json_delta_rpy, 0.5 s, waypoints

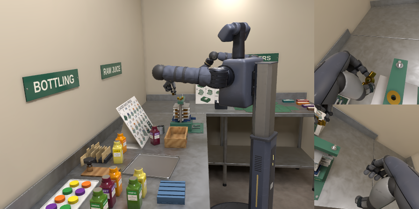R 500 -320 1167, 0 0 -100, 97 26 0, 52, tips 15 13 124, 21 80 125, 4 80 125, -13 81 122, -27 83 109. L 587 -71 1098, -12 -33 -94, -95 32 1, 6, tips 16 -33 124, 16 -61 126, 6 -45 63, -10 -42 56, -22 -41 51. Base. Camera -547 1422 1414, 64 -74 -21, -76 -65 -5

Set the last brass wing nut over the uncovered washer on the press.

{"right": {"position": {"x": 0.2, "y": -0.2, "z": 0.1}, "thumb": {"thumb_x": 0.0, "thumb_y": 0.1, "thumb_z": 0.0}, "ring": {"ring_x": 0.0, "ring_y": 0.2, "ring_z": 0.0}, "little": {"little_x": -0.5, "little_y": -0.1, "little_z": 0.0}}, "left": {"position": {"x": 3.0, "y": -78.8, "z": -3.0}, "rotation": {"roll": -1.8, "pitch": 0.2, "yaw": -11.1}, "grip": 0.00, "thumb": {"thumb_x": 0.0, "thumb_y": -10.0, "thumb_z": -3.0}, "index": {"index_x": 1.5, "index_y": 10.1, "index_z": -3.3}, "middle": {"middle_x": 0.0, "middle_y": -0.1, "middle_z": 0.0}, "ring": {"ring_x": -1.0, "ring_y": -1.0, "ring_z": -1.0}, "little": {"little_x": 0.0, "little_y": -1.0, "little_z": 0.0}}}
